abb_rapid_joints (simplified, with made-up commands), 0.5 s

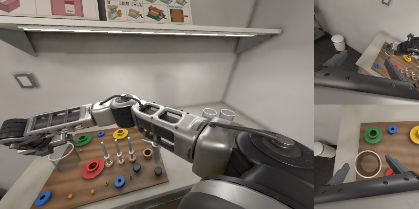R joints 86 1 -95 58 -122 78 82, 620 -11 991, 49 -17 -85, -33 -94 0, 107. L joints 135 80 -122 139 -122 56 59, 450 247 1169, 82 -17 -54, -20 -98 1, 110. Torso joints 467. Base. Head -48 29. Camera 101 -67 1368, 59 -65 -48, -74 -67 0
T_ROB_R: MoveAbsJ [86.5,0.8,-95.1,58.1,-121.6,77.7,82.1], v10, fine, tool0;
T_ROB_R: g_MoveTo 107.1;
T_ROB_L: MoveAbsJ [134.8,80.3,-121.6,138.6,-121.9,55.6,59.4], v10, fine, tool0;
T_ROB_L: g_MoveTo 110.0;
Set_torso [467.5];
Set_base [0.0,0.0,0.0];
Set_head [-47.8,28.6];

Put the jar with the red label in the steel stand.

T_ROB_R: MoveAbsJ [82.3,-0.3,-97.2,55.4,-124.1,73.8,83.2], v100, fine, tool0;
Set_base [0.0,-0.1,0.0];
